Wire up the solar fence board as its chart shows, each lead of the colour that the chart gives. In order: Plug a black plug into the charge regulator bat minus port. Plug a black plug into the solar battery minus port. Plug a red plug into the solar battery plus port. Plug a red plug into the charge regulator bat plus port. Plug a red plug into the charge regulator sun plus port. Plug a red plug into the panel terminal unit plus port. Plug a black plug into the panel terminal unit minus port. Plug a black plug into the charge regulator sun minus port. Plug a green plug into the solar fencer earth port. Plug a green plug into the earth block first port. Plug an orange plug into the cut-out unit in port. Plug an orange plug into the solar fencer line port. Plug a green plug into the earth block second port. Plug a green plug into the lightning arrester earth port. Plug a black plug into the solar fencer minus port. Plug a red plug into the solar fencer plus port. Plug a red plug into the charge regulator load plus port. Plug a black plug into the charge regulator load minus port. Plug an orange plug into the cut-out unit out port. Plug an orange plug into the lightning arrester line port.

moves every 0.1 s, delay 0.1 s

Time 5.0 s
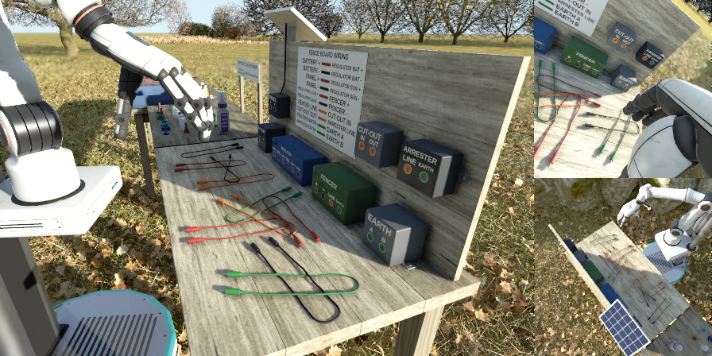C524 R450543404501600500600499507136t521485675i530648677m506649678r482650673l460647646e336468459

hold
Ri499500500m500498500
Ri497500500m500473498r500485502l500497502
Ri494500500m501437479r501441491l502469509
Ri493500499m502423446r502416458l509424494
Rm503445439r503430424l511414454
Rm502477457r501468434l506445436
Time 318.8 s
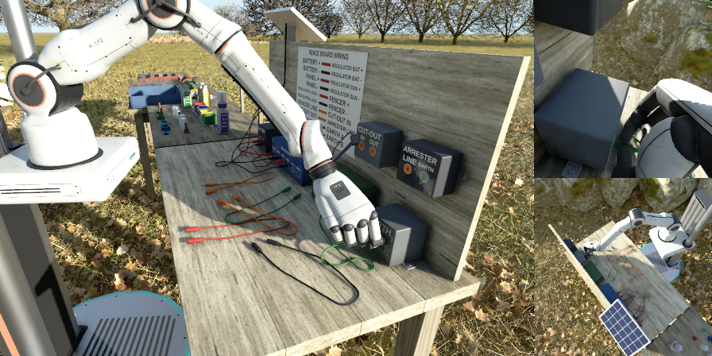C524 R561616412536593513527503404000t521552654i526579656m509564588r486562579l469560572e450486440

R499500500t501498500i500502500
Rt501494500i499507500m500499503r500499502l500499502
Rt502494500i499509500m500498509r500500505l501496504
Rt502496501i499507500m500497511r500498506l500499505
Ri500502500m500498510r500497510l500499505
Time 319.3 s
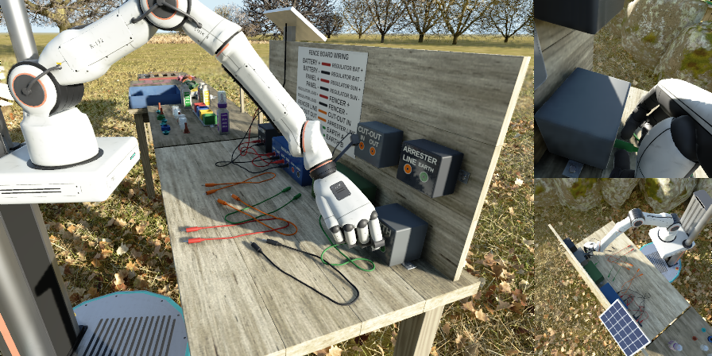C524 R561617412536593513527503404008t523545654i525588656m509562594r486561583l469557575e450486440

R498497500m500500508l501499504
R494490498i500499500m500501506r500500504l501499503
R490481498500499500500r500500503l501500502
R483471506497492501500l500500502
R478466517495486502500l500500502
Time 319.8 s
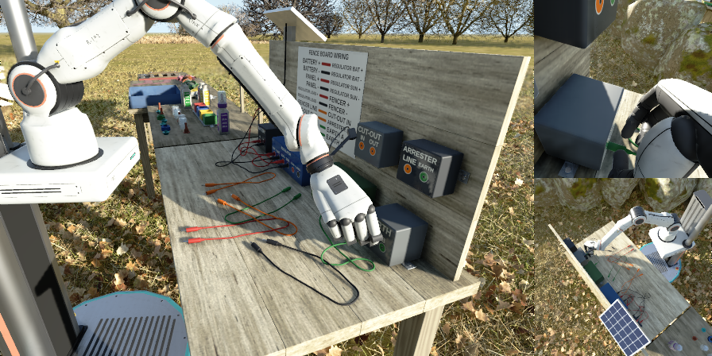C524 R558611412535593513529502404009t524545655i525588656m509562605r486558592l469557580e448482439

R475467525494483502500r500499501l500500502
R474472528493482502500r500499501l501500502
R473478530494482501500
R473481531495482500500l501499501
R472485530495482500500l500499501
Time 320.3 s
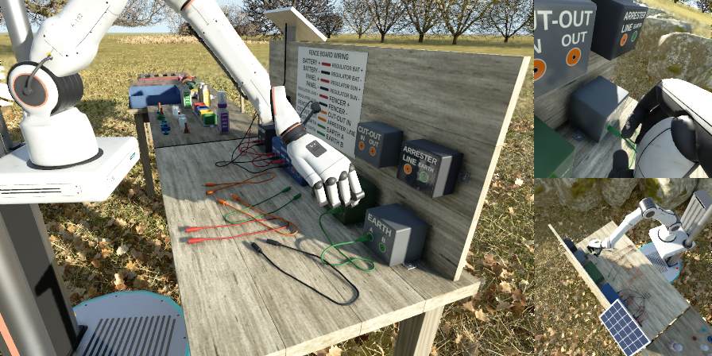C524 R545596426529595511558492419009t524545655i525588656m509562605r486557594l470557583e434465443

R472488529495482500500l500499501
R473491528497482500500
R473493526498483499500
R474496523498484499500
R475498521499484500500
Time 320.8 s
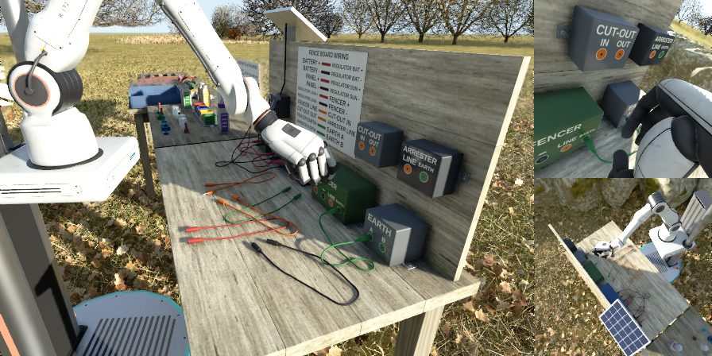C524 R531590442527595512581484443009t524545655i525588656m509562605r486557594l469555584e421455446

R477500519500484500500
R477501517500485499500
R478502516500485499500
R478503515501485500500
R478505514502485501500
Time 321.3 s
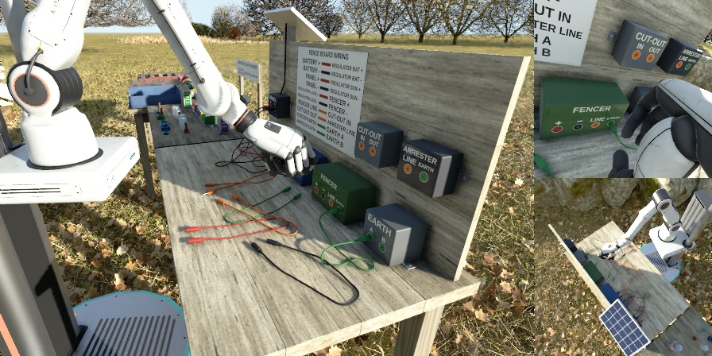C524 R519591452525596516593481469009t524545655i525588656m509562605r486557594l469555584e414451446

R478506514502484501500
R478508514503483501500
R478509513503483501500
R478511512503482502500
R478512511504482503500
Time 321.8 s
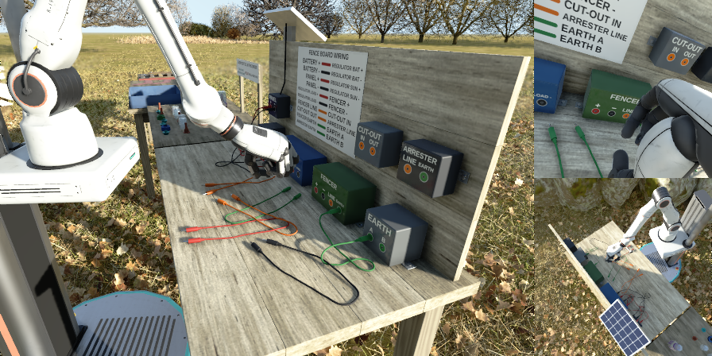C524 R507595461517595525599483498009t524545655i525588656m509562605r486557594l469555584e413450443

R478513510504482504500
R480513510504482504500
R481514509504481505500
R482514507504482506500
R483514506503482506500
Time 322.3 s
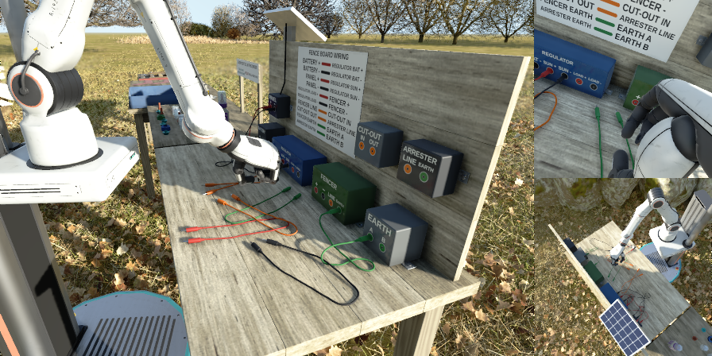C524 R495602467500594533594489531009t524545655i525588656m509562605r486557594l469555584e419454438

R484514506503482506500
R485515507502482507500
R487515506502483507500
R490512505502487506500
R493509503501491504500
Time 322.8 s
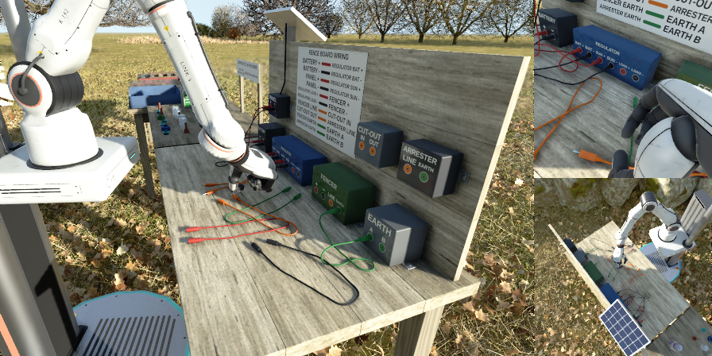C524 R486610471477592533580498560009t524545655i525588656m509562605r486557594l469555584e429461434

R496504502500495502500
hold
hold
hold
R492505508500496500500
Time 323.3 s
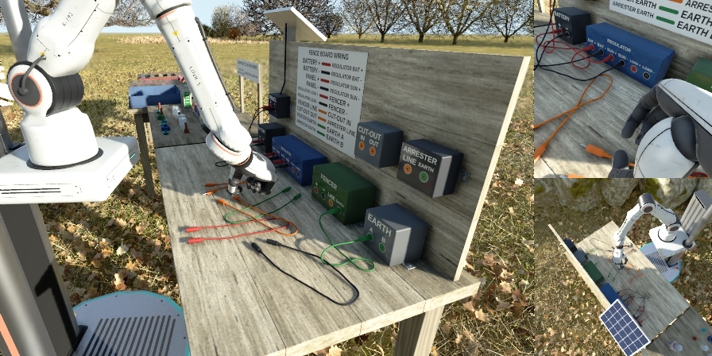C524 R484612472473591532576500565009t524545655i525588656m509562605r486557594l469555584e432464434

R485511516500492500500
R482518519500490500500
R483520517500490500500
R488519511501493500500
R496515503
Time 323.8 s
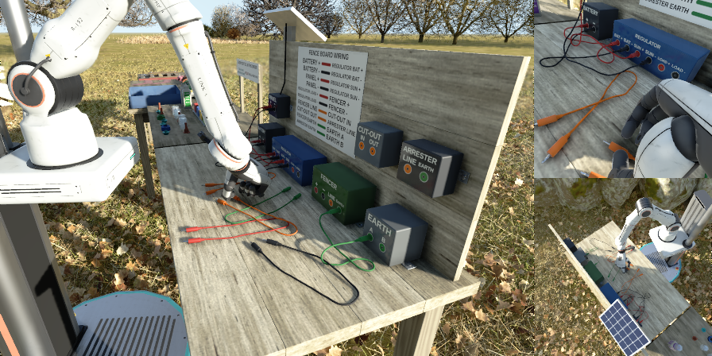C524 R477620480468591527565501576009t524545655i525588656m509562605r486557594l469555584e437468438

R499510499
R499505499
R499503500
hold
hold
Rt500502501i500498501
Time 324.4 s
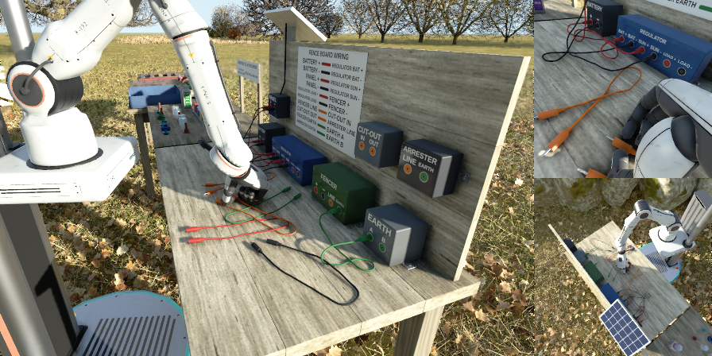C524 R477624480468591527565500576009t525545654i525588656m509562605r486557594l469555584e440472438

Rt499504501i500496501
hold
R498502500500500500500t499504500i500495500
Rt499503500i500495500
Rt499503500
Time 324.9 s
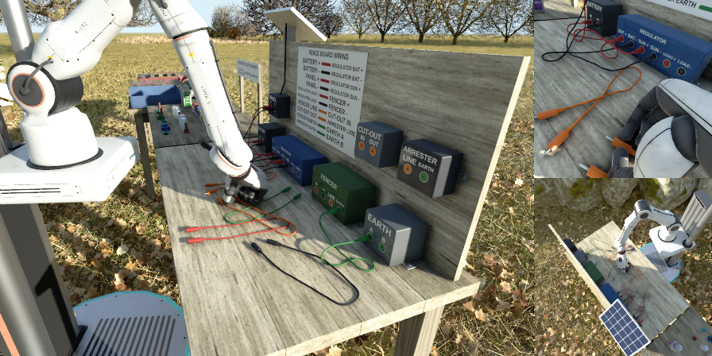C524 R477624480468591527565500576003t525548655i525584656m509562605r486557594l469555584e440472438

Rt499503500i500496500
Rt499499500i500500501
Rt499500499i500498499r500500499
Rt500503499i501497498m500500496r500500496l501501497
Rt500505498i501495497l501501496
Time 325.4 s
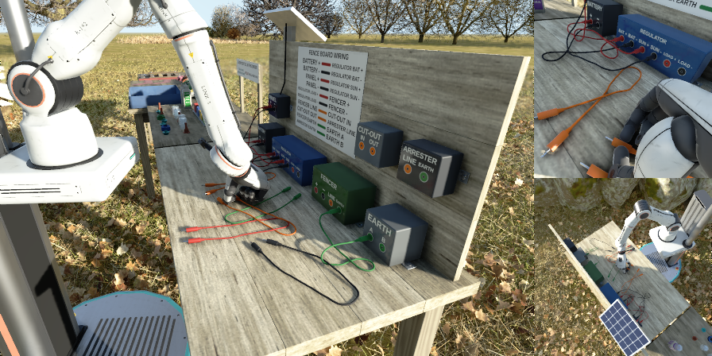C524 R477624480468591527565500576000t525550654i526580656m509562605r486557594l469555584e440472438

Ri501496498m500500495r500500496
Rt500505499i500495499m500500495r500500496l501501496
Rr500500496
Rm500500496r500501496l501501497
Rt501505499i501495498m500500496r500501496l500501497
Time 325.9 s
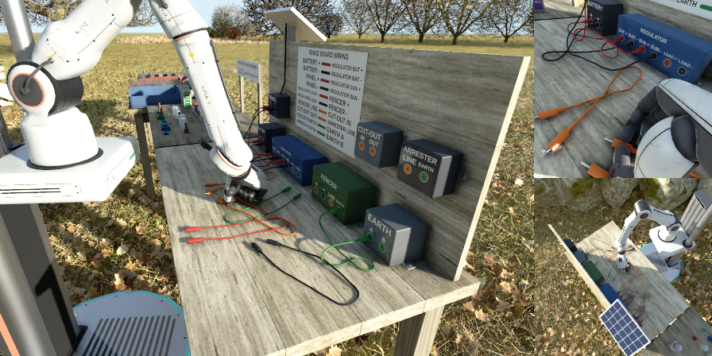C524 R477624480467591527565501576000t525551654i526578656m509562597r486557587l470557578e440472438

Rm500500496r500501496l500501497
Rt501508497i501493496m500501496l500501497
R498500500t502516493i503486492m500501498r499502498l500500499
R498497500t503524488i505478487
R498493500i505478486m500501499r499502498l500500499
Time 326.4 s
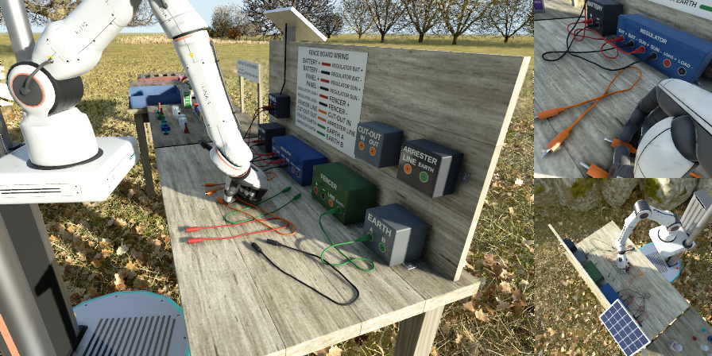C524 R477624480468591527565500576000t525552654i526578656m509563592r486558582l470558574e440472438

R499488499501501499500t503520490i503480488m500501497r500502498l500501498
R501483498502507499500t503516492i503484491m500501496r500501497l500501497
R503480497502513499500t502512495i502488494r500501497
R504479495503517498500t502512494m500501499r499501498l500501499
R506479494503518497500t503515492i498486491
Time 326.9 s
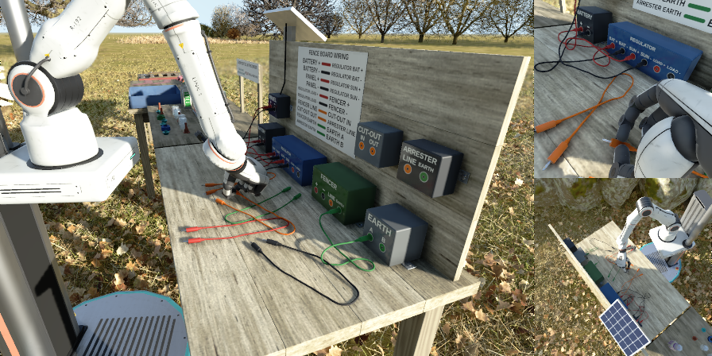C524 R477617480472590532572498569000t524552655i531577657m510564588r486561579l469559571e435466437

R507479493503518497500t504517491i503484490m500500501r500501500
R508480494503518498500t504520489i504481488r500500501l501499501
R508480494502518498500t504522488i504479486
R509479493501517498500t504525486i505477484
R510479492501517498500
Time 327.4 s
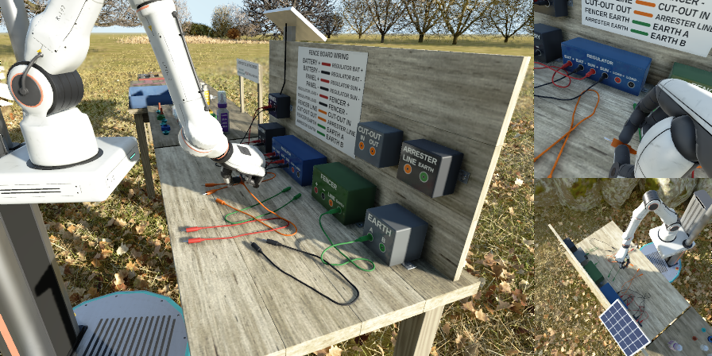C524 R483606477489589543591491540000t524553654i527578657m509564588r486561579l469559572e424457437

R510479492501518498500t505524486
R511479492501518498500
R511479492500518498500
R512478492500518498500
R513477491500518498500
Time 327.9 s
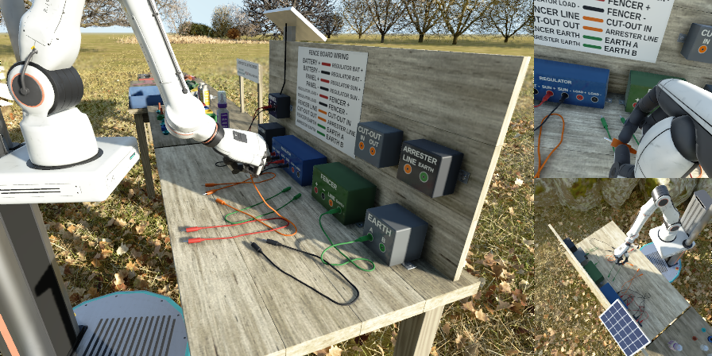C524 R490594472508589545599487507000t524553654i527578657m509564588r486561579l469559572e411449440

R515478490499518499500
R515478490499518500500
R515478490499518500500
R516478489499517500500
R516480490499516501500
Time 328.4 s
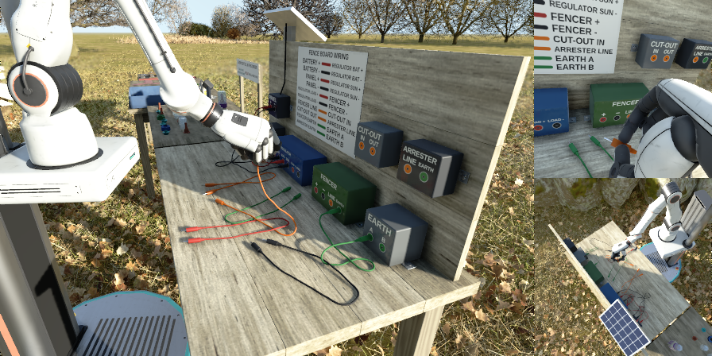C524 R499582466524588540595486473000t524553654i527578657m509564588r486561579l469559572e398444444

R514483491500514501500
R512485492500512501500
R512486492499511501500
R511488493499510501500
R510490493500509501500
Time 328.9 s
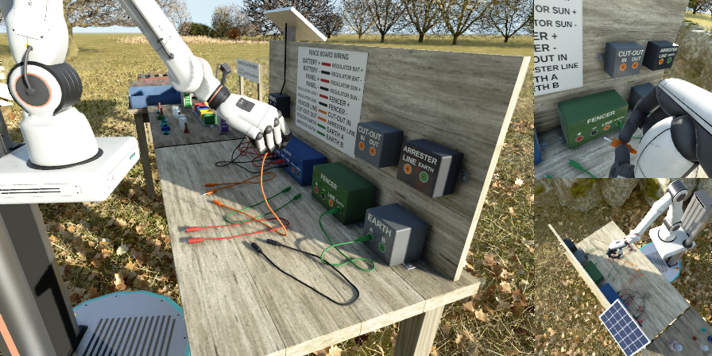C524 R507573461532589533585489449000t524553654i527578657m509564588r486561579l469559572e391442446

R511489492500508501500
R511489492500508501500
R511490492500509501500
R512491491500510501500t505522488i504479486
R514490490500510501500t506524486i505477484
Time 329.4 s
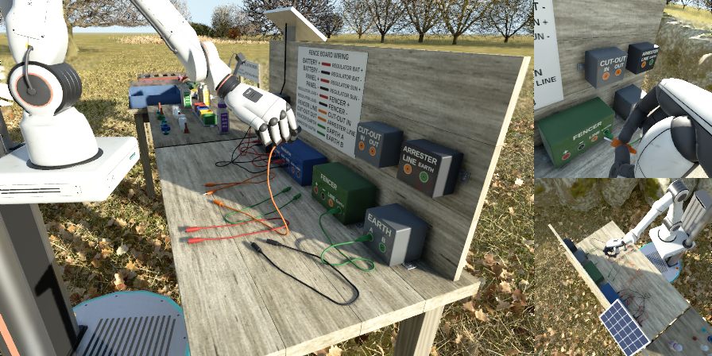C524 R513568456534590528576491436000t524553654i527578657m509564588r486561579l469559572e390442446

R515489488501511502500
R518489486501513503500
R521490484501514503500
R526493481502516503500
R530497478502518503500
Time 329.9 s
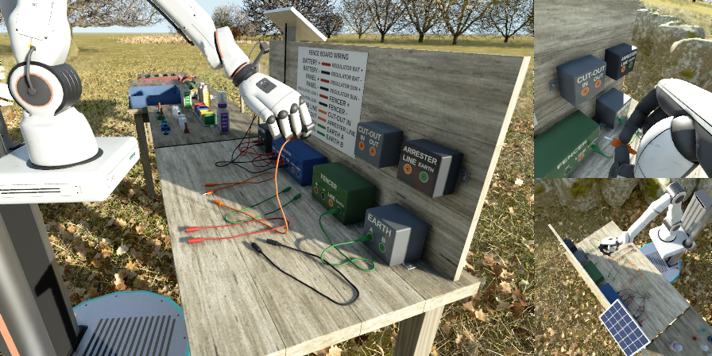C524 R522563449536590522560496420000t525553654i526577657m509564588r486561579l469559572e395443447

R531505480502518503500
R530512484502517502500
R525515491502515501500
R517513498502511501500
R507506500
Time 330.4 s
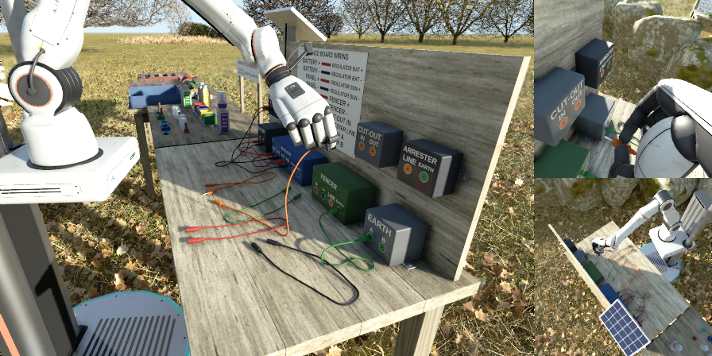C524 R538567440537592516533503405000t525553654i526577657m509564588r486561579l469559572e414451449

R501501500
Rt505523487i505479486
Rt505519490i504483489m500500499r500501498l500501499
Rt504515493i503487492m500501498l500501498
Rt504511495i502490494l500501499
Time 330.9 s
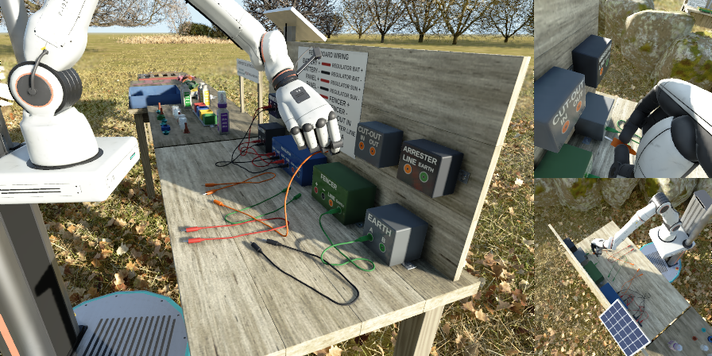C524 R540569440537592515528504404000t525553654i526577657m510564588r486561579l469559572e417452450

R505500500499498501500m499500500
R513501502499495503500m500499501r499500501l501499501
R518502503499493504500
R518502503498492504500t501513494i502489494m500500501
R518500505499495503500t501515492i503487492m500500501l501500501
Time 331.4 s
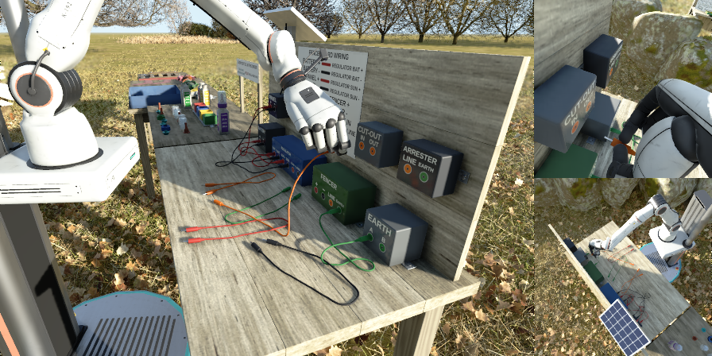C524 R545570441532593516535504406000t527552655i526577656m509564587r485561579l468560571e421455450

R518499507t502518490i504484490
R515499506t502515492i503486492
R511499504t502518491i504484491
R507498503t502515492i503487492
R505498502t501512494i502490494
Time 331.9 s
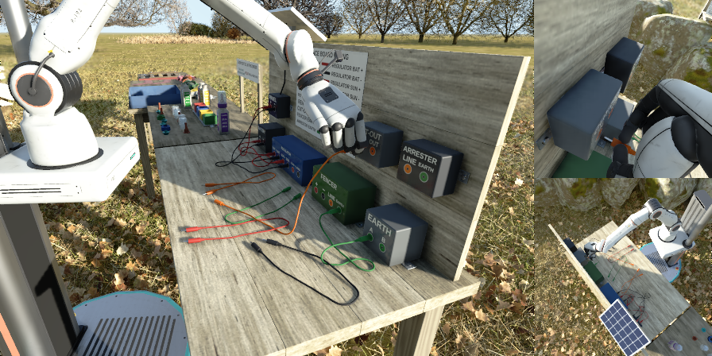C524 R554570444529594516538504408000t527552655i526577656m509564588r485562579l468560572e428460451

R504499501
R503500501
R503498501500500499500t502514493i503488493
Rt502517491i503485491
R502498501t503519490i503483489
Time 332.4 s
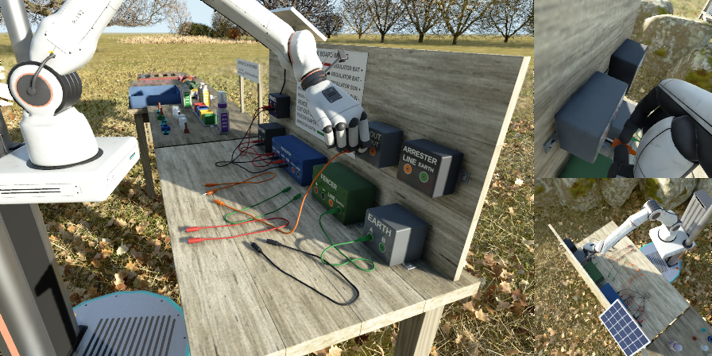C524 R556570444529594516538504408000t526552655i526578657m509564588r485562579l468560572e429461451

Rt504521488i504480487
Rt505524487i505478486
Rt505525486i504477484
Ri505477485
hold
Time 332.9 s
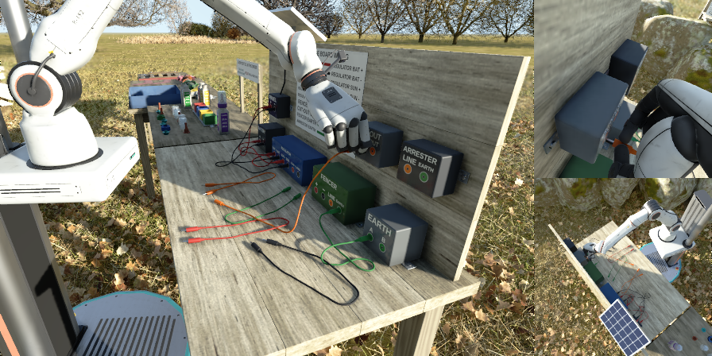C524 R556571444529594516538504408000t525553655i526578657m509564588r485562579l468560572e429461452

hold
hold
hold
R498497500
R496497499
R495496499
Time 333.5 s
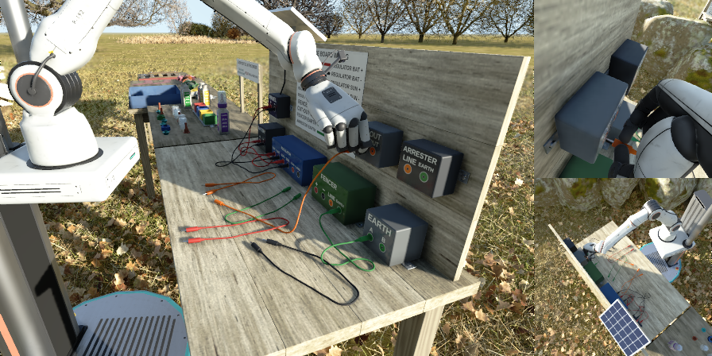C524 R556570444530594516539504408000t526553655i526578657m509564588r485562579l468560572e429461452

R496496499t503521488i504481487
R500497500t503517491i503484490m500501498r500501498l500501498
R503499501t502512494i502488493
R503499501t502511495i501489494m500500499l500500499
R503498502t502512494i500488493m500499501r500500501l501499501
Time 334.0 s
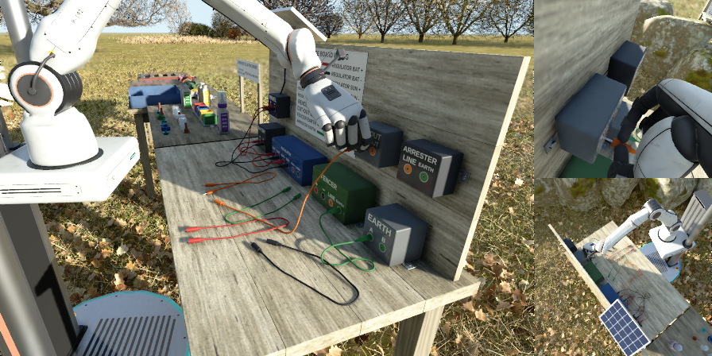C524 R556569445529594516538504408000t526553655i529578657m509565587r485562578l468561570e429461452

hold
Rt502511494i501489494
Rt503514492i502487492m500500501l501500501
R500499499t503514493
Rt502512494i502490494
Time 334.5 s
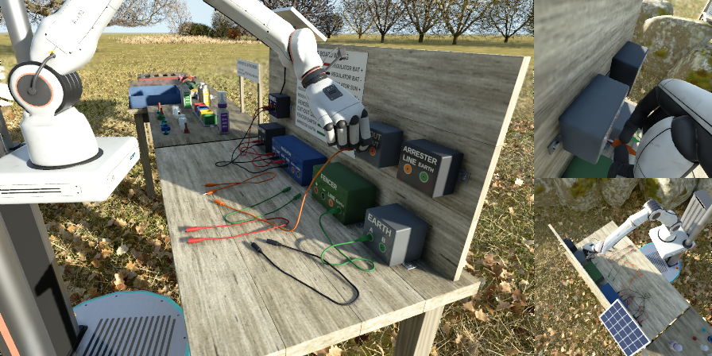C524 R557569445529594516539504408000t526552655i526578657m509564588r486562579l468560571e429461452

R500498499500497500500t503514493i503487493
R500497500500495500500t503517491i503485491
R501497500
R501497502500499500500
R503498502t504519490i504483489
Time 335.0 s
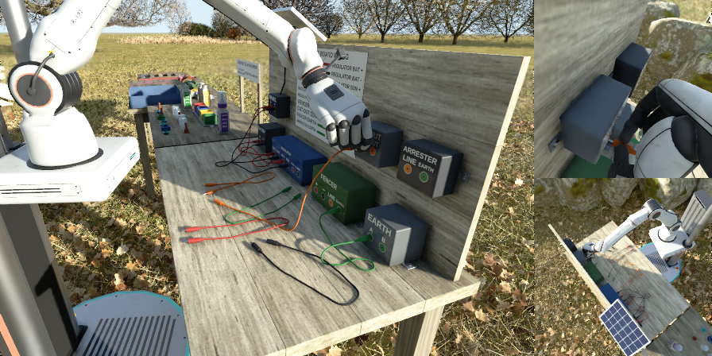C524 R557569445529594517543504410000t526552655i526578657m509564588r485562579l468560572e429461451

R505498503t503521488i504480487r500499500
R505498504t504524486i505478485
R506498504t504525486
Ri505477485
R504498503
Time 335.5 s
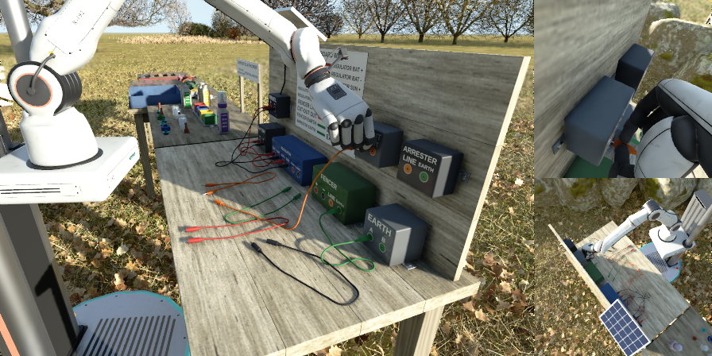C524 R558569445528595517543503410000t524553655i526578657m509564588r486561579l468560572e430462451

hold
hold
R504499503
R505499503
R505499503
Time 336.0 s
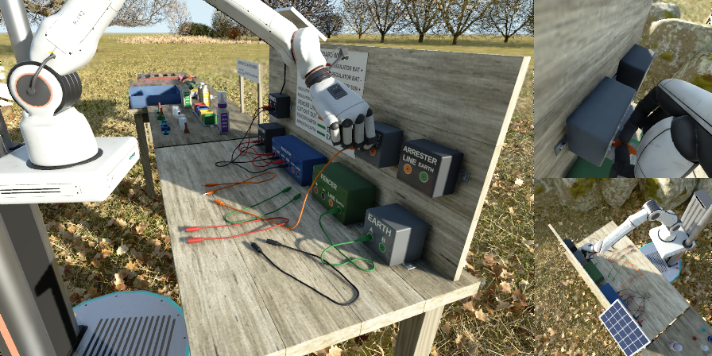C524 R559569446528594517543503410000t524553655i526578657m509564588r486561579l468560572e430462452

R505499503
R505499503
R506498504t504524486
R506497505
R507496506
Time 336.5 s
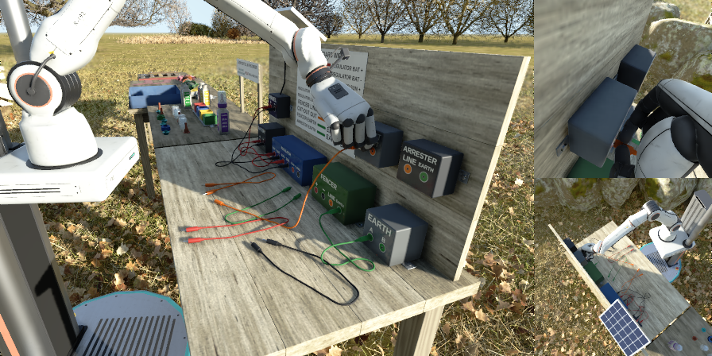C524 R560569446528595517542503409000t523553655i526578657m509564588r486561579l468560572e431463452

R507499504
R507501502
R506500502
R505499503
hold
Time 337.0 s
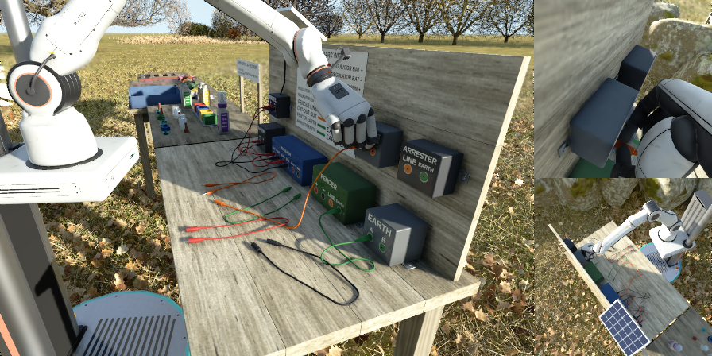C524 R560569446528594517542503409000t522553654i526578657m509564588r486561579l468560572e431463452

hold
R503499502
R501499501
R498499500
R497499500
R497499500
R497499500
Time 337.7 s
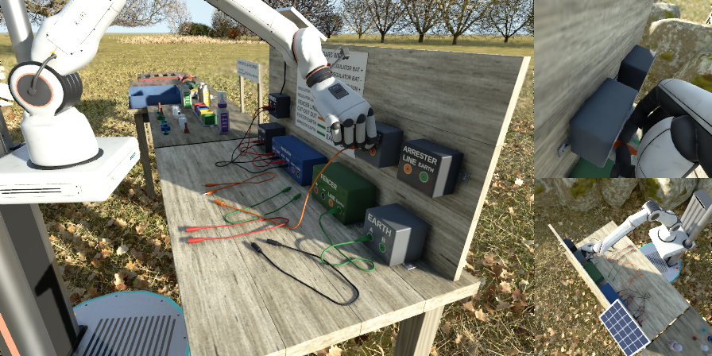C524 R560569446529594517542503410000t523553655i526578657m509564588r486561579l468560572e431462452

hold
hold
R499499500t502513494i502487493
R501499501t499500500i500499500
Rt500499500i500501500
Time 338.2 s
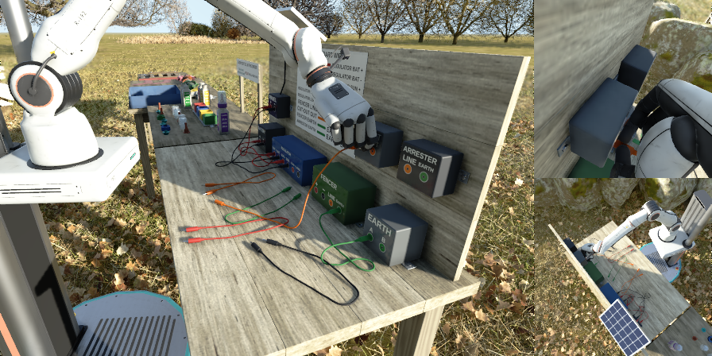C524 R560569446528594517542504410000t523553655i526578657m509564588r486561579l468560572e431462452

R500500501t501498500i500502500
Rt501498500i500502500
Rt500497500i499503500
Rt501492500i499510500m500498506r500497504l501498504
Rt501494500i499511499m500497510r500496505
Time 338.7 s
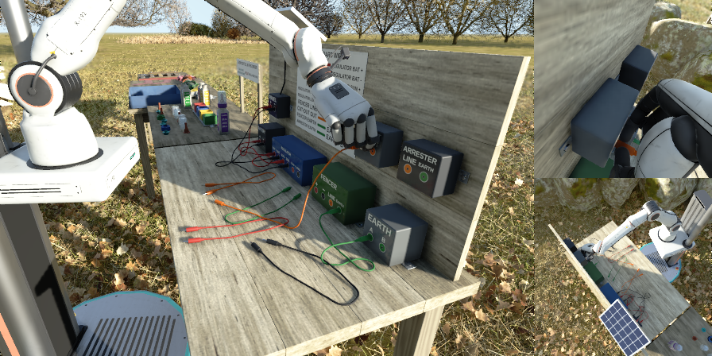C524 R560569447528594517543504410002t523549655i526581657m509564589r486561579l468560572e431463452

Rt501497500i499509499m500497511r500499507l501497508
Ri499505499m499500509r500499505l500499505
Ri499501500m499501507l500499503
Ri500497501r500500503l501500502
Rr500500503l501500502
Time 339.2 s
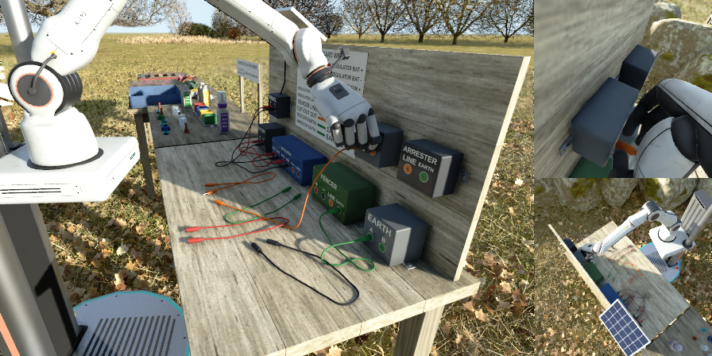C524 R560569447528594517543504410011t524545655i524593656m509561604r486557588l469556580e431463452

R498498499i500496500r500500503l501500502
R494490497r500500503l500500502
R488484495500499500500r500500503l500500502
R478490490498493501500
R468503487495487502500l501499501
